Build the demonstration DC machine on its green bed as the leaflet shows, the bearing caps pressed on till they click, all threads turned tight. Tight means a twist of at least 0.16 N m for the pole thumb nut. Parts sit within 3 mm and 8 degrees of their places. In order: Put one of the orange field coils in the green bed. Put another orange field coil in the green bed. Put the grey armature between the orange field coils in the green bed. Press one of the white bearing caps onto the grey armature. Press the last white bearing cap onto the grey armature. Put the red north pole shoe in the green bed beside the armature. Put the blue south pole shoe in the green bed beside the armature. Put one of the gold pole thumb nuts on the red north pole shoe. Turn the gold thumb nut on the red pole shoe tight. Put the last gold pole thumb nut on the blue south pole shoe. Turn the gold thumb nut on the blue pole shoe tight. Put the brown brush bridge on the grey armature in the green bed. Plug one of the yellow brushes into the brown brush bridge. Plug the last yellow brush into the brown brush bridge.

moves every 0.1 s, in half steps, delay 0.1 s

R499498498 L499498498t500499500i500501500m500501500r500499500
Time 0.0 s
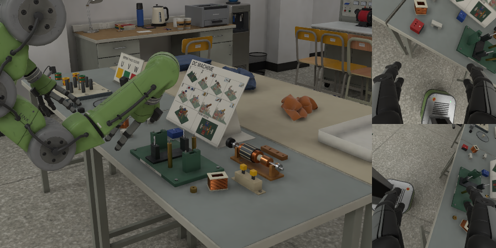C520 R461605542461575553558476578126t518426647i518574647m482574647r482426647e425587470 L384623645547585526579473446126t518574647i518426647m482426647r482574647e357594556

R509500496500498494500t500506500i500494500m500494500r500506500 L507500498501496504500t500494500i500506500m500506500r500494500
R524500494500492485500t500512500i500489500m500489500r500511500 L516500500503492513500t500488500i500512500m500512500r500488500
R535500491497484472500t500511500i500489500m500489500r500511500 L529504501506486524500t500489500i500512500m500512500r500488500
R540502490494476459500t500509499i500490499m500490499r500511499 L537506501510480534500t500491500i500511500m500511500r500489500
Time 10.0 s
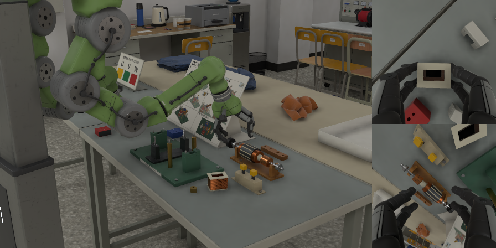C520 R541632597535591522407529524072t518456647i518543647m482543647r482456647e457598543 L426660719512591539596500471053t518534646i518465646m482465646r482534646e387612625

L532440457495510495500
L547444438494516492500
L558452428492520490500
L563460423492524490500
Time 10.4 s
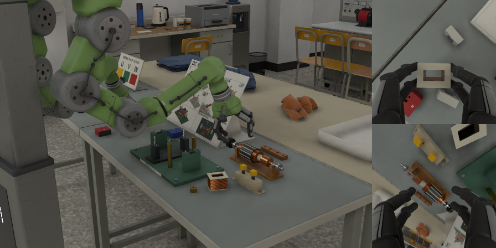C520 R541632597535591522407529524072t518456647i518543647m482543647r482456647e457598543 L434649709519592535593494463053t518534646i518465646m482465646r482534646e387611621

L564464421494524490500
L564468419498524493500e497502481
L565470418500522498500e501502482
L567472418504520501500e503498486
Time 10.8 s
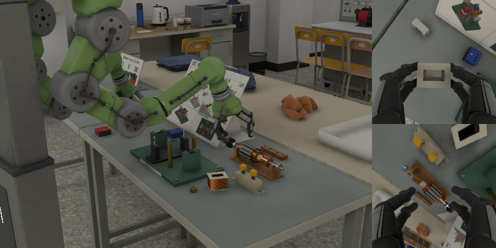C520 R541632597535591522407529524072t518456647i518543647m482543647r482456647e457598543 L449642693530591528584489447053t518534646i518465646m482465646r482534646e386611616

L569472419505520503500e509496490
L567476416505520505500e514498493
L567476416505520505500
L567476418505520505500
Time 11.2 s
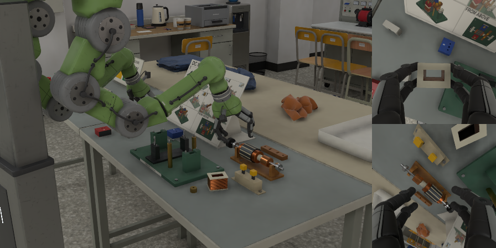C520 R541632597535591522407529524072t518456647i518543647m482543647r482456647e457598543 L462638677530591528577494437053t518534646i518465646m482465646r482534646e388610615

L567478418505520505500
L565480418505522503500
L565480418503522503500
L565482418500520500500
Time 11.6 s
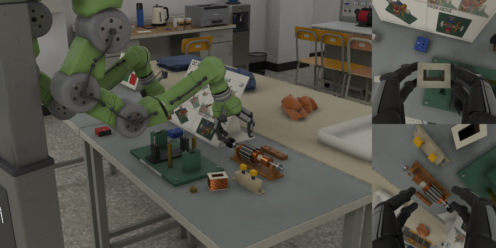C520 R541632597535591522407529524072t518456647i518543647m482543647r482456647e457598543 L479633658530591527565501424053t518534646i518465646m482465646r482534646e396608614

L564484419499520498500
L556492428499518498500
L544502441499512498500
L525526465499506498500
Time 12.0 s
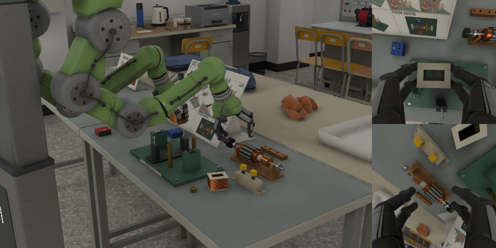C520 R541632597534591523407529524072t518456647i518543647m482543647r482456647e457598543 L493631641534591523555500416053t518534646i518465646m482465646r482534646e403606612

L510548486
L499550498
L496540501
L496520501
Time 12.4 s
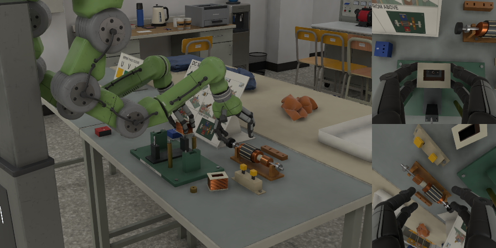C520 R541632597534591523407529524072t518456647i518543647m482543647r482456647e457598543 L496640638535591522553500415053t518534646i518465646m482465646r482534646e402608612

L496504499
hold
hold
hold
hold
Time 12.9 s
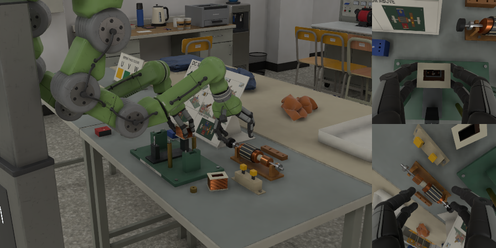C520 R541632597534591523407529524072t518456647i518543647m482543647r482456647e457598543 L496643638535591522553500415053t518534646i518465646m482465646r482534646e401608611

L496496501
hold
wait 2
L498500501500502500500
L500504502
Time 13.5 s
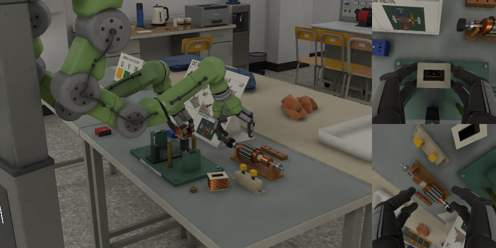C520 R541632597534591523407529524072t518456647i518543647m482543647r482456647e457598543 L495643638535591522553500415053t518534646i518465646m482465646r482534646e401608611

L498504500
L498504500
L498508500
L498514500
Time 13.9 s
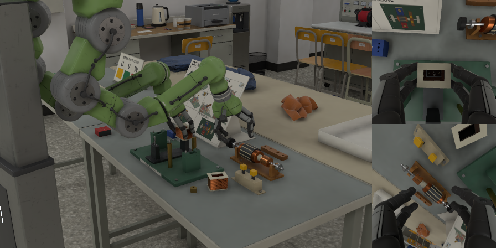C520 R541632597534591523407529524072t518456647i518543647m482543647r482456647e457598543 L496645638535591521553500415053t518534646i518465646m482465646r482534646e401609611

L496522499
L496528499
L496532499
L498532500
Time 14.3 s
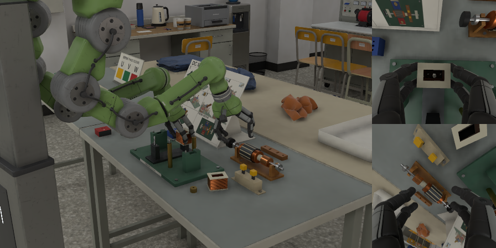C520 R541632597534591523407529524072t518456647i518543647m482543647r482456647e457598543 L496651638535591521553500415053t518534646i518465646m482465646r482534646e399610611

L498524500
L496516499
L496510499
L498506500
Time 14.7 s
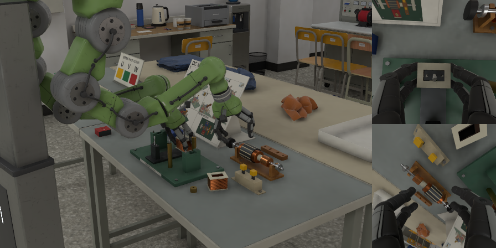C520 R541632597534591523407529524072t518456647i518543647m482543647r482456647e457598543 L496656638535591521553500415053t518534646i518465646m482465646r482534646e398611611

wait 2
Lt500481495i500529492m500529492r500472492
Lt500493499i500510499m500510499r500490499
Lt500501500i500499500m500499500r500501500
Lt500501500i500499500m500499500r500501500
Lt500501500i500498500m500498500r500501500
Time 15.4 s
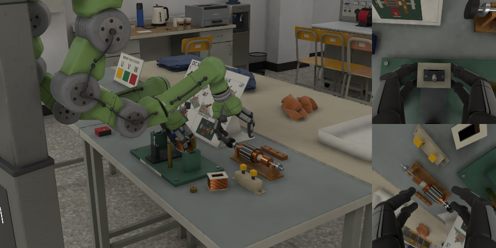C520 R541632597534591523407529524072t518456647i518543647m482543647r482456647e457598543 L496657638535591521553500415057t518536646i518463647m482463647r482537647e399611611

Lt500502500i500498500m500498500r500501500
Lt500504500i500495500m500495500r500504500
Lt500505500i500496500m500496500r500505500
Lt500503500r500504500
Re503508503 Lm500499500r500502500e502498500
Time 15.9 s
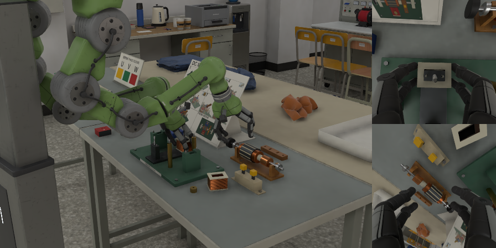C520 R541632597534591523407529524072t518456647i518543647m482543647r482456647e457598543 L496657638535591521553500415066t518541646i518459647m482459647r482541647e398611611

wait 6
L498498500
hold
hold
hold
hold
hold
Re507520504 Le500498500
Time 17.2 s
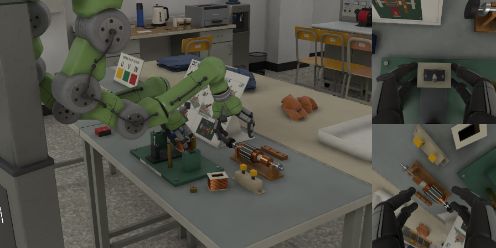C520 R541632597534591523407529524072t518456647i518543647m482543647r482456647e458599543 L496657638535591521553500415066t518541646i518459647m482459647r482541647e398611611

hold
hold
hold
hold
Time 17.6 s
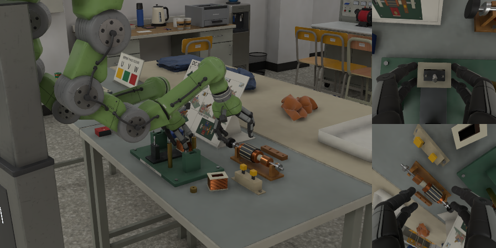C520 R541632597534591523407529524072t518456647i518543647m482543647r482456647e458601543 L496657638535591521553500415066t518541646i518459647m482459647r482541647e398611611

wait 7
Re501506502
hold
hold
hold
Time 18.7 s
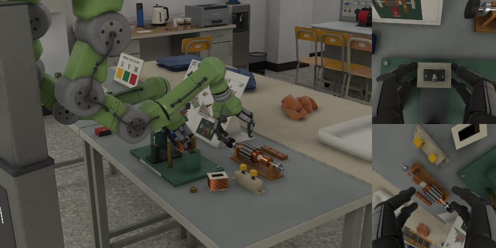C520 R541632597535591523407529524072t518456647i518543647m482543647r482456647e458602543 L496657638535591521553500415066t518541646i518459647m482459647r482541647e398611611

hold
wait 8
Re507518504 Le500498500
hold
hold
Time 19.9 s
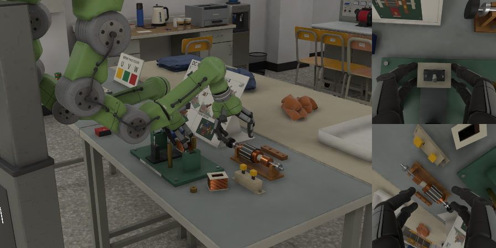C520 R541632597535591523407529524072t518456647i518543647m482543647r482456647e459604544 L496657638535591521553500415066t518541646i518459647m482459647r482541647e398611611

hold
hold
hold
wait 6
Re507514504 Le500498500
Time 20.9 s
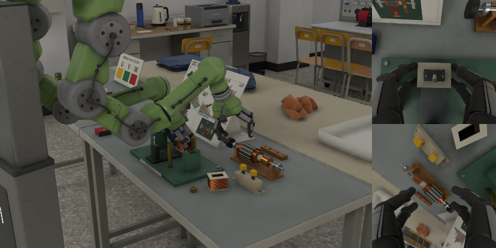C520 R541632597534591523407529524072t518456647i518543647m482543647r482456647e459604544 L496657638535591521553500415066t518541646i518459647m482459647r482541647e398611611

hold
hold
hold
hold
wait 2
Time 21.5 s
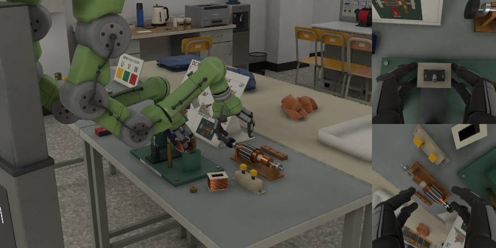C520 R541632597534591523407529524072t518456647i518543647m482543647r482456647e460606544 L496657638535591521553500415066t518541646i518459647m482459647r482541647e398611611

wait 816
R498498501
Re520550511
hold
hold
hold
hold
hold
hold
hold
hold
hold
hold
hold
hold
hold
hold
hold
hold
hold
hold
hold
hold
hold
hold
hold
hold
hold
hold
hold
hold
hold
hold
hold
hold
hold
hold
hold
hold
hold
hold
hold
hold
hold
hold
hold
hold
hold
hold
hold
hold
hold
hold
hold
hold
hold
hold
hold
hold
hold
hold
hold
hold
hold
hold
hold
hold
hold
hold
hold
hold
hold
hold
hold
hold
hold
hold
hold
hold
hold
hold
hold
hold
hold
hold
hold
hold
hold
hold
hold
hold
hold
hold
hold
hold
hold
hold
hold
hold
hold
hold
hold
hold
hold
hold
hold
hold
hold
hold
hold
hold
hold
hold
hold
hold
hold
hold
hold
hold
hold
hold
hold
hold
hold
hold
hold
hold
hold
hold
hold
hold
hold
hold
hold
hold
hold
hold
hold
hold
hold
hold
hold
hold
hold
hold
hold
hold
hold
hold
hold
hold
hold
hold
hold
hold
hold
hold
hold
hold
hold
hold
hold
hold
hold
hold
hold
hold
hold
hold
hold
hold
hold
hold
hold
hold
hold
hold
hold
hold
hold
hold
hold
hold
hold
hold
hold
hold
hold
hold
hold
hold
hold
hold
hold
hold
hold
hold
hold
hold
hold
hold
hold
hold
hold
hold
hold
hold
hold
hold
hold
hold
hold
hold
hold
hold
hold
hold
hold
hold
hold
hold
hold
hold
hold
hold
hold
hold
hold
hold
hold
hold
hold
hold
hold
hold
hold
hold
hold
hold
hold
hold
hold
hold
hold
hold
hold
hold
hold
hold
hold
hold
hold
hold
hold
hold
hold
hold
hold
hold
hold
hold
hold
hold
hold
hold
hold
hold
hold
hold
hold
hold
hold
hold
hold
hold
hold
hold
hold
hold
hold
hold
hold
hold
hold
hold
Re518548511
hold
hold
hold
hold
hold
hold
hold
hold
hold
hold
hold
hold
hold
hold
hold
hold
hold
hold
hold
hold
hold
Re518548511
hold
hold
hold
hold
hold
hold
hold
hold
hold
hold
Re518548511
hold
hold
hold
hold
hold
hold
hold
hold
hold
hold
Re518548511
hold
hold
hold
hold
hold
hold
hold
hold
hold
hold
Re518548511
hold
hold
hold
hold
hold
hold
hold
hold
hold
hold
Re518548511
hold
hold
hold
hold
hold
hold
hold
hold
hold
hold
Re518548511
hold
hold
hold
hold
hold
hold
hold
hold
hold
hold
Re518548511
hold
hold
hold
hold
hold
hold
hold
hold
hold
hold
Re518548511
hold
hold
hold
hold
hold
hold
hold
hold
hold
hold
Re518548511
hold
hold
hold
hold
hold
hold
hold
hold
hold
hold
Re518548511
hold
hold
hold
hold
hold
hold
hold
hold
hold
hold
Re518548511
hold
hold
hold
hold
hold
hold
hold
hold
hold
hold
Re518548511
hold
hold
hold
hold
hold
hold
hold
hold
hold
hold
Re518548511
hold
hold
hold
hold
hold
hold
hold
hold
hold
hold
Re518548511
hold
hold
hold
hold
hold
hold
hold
hold
hold
hold
Re518548511
hold
R498500500
hold
R498498500
